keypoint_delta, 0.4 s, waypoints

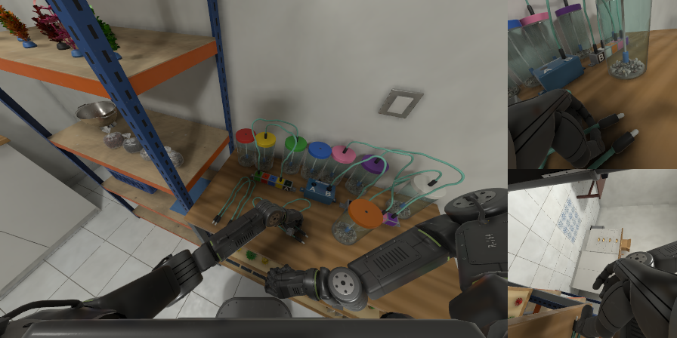R 60 580 100, -36 70 62, -87 0 -50, 16, tips 14 19 90, 14 59 91, 6 36 62, -8 34 55, -18 33 50. L 172 661 263, 29 91 -30, -72 0 -70, 0, tips 16 -30 90, 16 -43 91, 5 -36 55, -8 -33 50, -18 -33 45. Base. Head 0 49. Camera 672, 0 75 66, 100 0 0

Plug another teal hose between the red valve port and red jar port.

R500500500503500502495500497t499500500m500500500r500500500l500500500 L486399519492500497499501503t503473480i506524476m500500498r500499498l500499498 B500500500 E501500
